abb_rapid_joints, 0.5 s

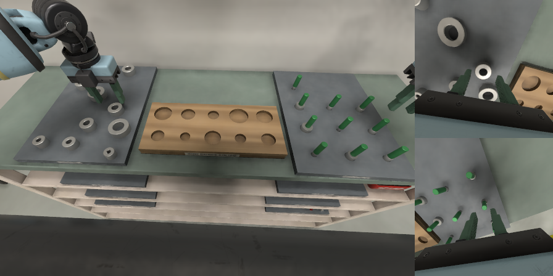R joints 96 64 -52 89 80 -108 32, 513 -464 122, 1 0 -100, -20 -98 0, 30. L joints 119 49 -92 90 -89 90 -136, 556 304 75, 0 0 -100, 4 -100 0, 55. Torso joints 405. Base. Head 3 56. Camera 185 3 438, 56 3 -83, 4 -100 0
T_ROB_R: MoveAbsJ [96.5,63.9,-52.4,89.3,80.2,-108.4,32.2], vmax, fine, tool0;
T_ROB_R: g_MoveTo 30.2;
T_ROB_L: MoveAbsJ [118.7,49.0,-91.8,90.1,-88.8,89.5,-136.5], vmax, fine, tool0;
T_ROB_L: g_MoveTo 55.5;
Set_torso [405.3];
Set_base [0.0,0.0,0.0];
Set_head [2.6,56.0];

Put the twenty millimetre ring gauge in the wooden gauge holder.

T_ROB_L: MoveAbsJ [115.9,49.2,-92.5,90.2,-90.6,86.8,-136.5], vmax, fine, tool0;
Set_base [-0.1,0.2,0.0];
